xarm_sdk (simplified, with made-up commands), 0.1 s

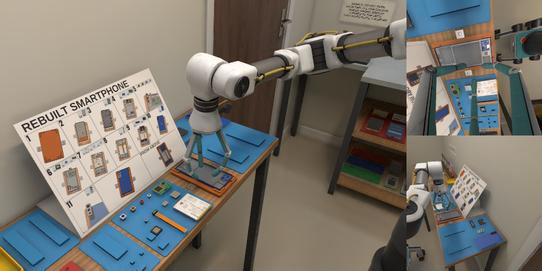R 503 -58 57, 3 -2 -100, -73 69 -3, 44, tips 0 -29 200, 24 14 200, -24 14 200. Base. Camera 149 524 612, 44 -72 -54, -85 -53 1
arm.set_servo_cartesian([502.8, -58.3, 56.9, -178.1, 0.4, -133.4])
arm.set_gripper_position(214)
arm.move_thumb(0.0, -28.8, 199.8)
arm.move_index(24.4, 14.3, 199.7)
arm.move_middle(-24.3, 14.0, 200.0)
base.move(0.0, 0.0, 0.0)

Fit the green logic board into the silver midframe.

arm.set_servo_cartesian([538.0, -33.0, 56.8, -178.7, 0.4, -155.9])
arm.set_gripper_position(217)
arm.move_thumb(0.0, -28.3, 199.7)
arm.move_index(24.4, 14.6, 199.7)
arm.move_middle(-24.5, 14.1, 200.0)
base.move(0.0, -0.1, 0.0)
